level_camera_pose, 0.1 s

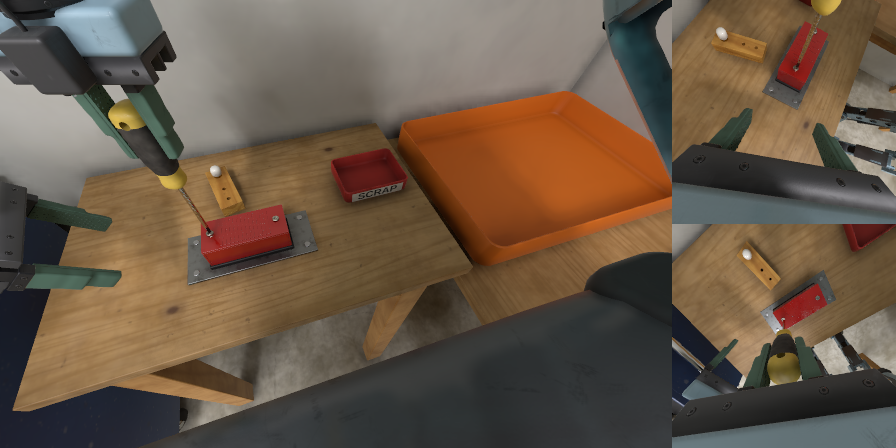R -191 178 232, 1 100 2, 100 -1 -3, 31. L -293 293 175, 49 82 30, 53 -1 -85, 85. Base. Camera 400, 0 81 59, 100 0 0
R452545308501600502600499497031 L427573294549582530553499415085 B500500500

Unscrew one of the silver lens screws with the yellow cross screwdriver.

R452545308502600501589499454000
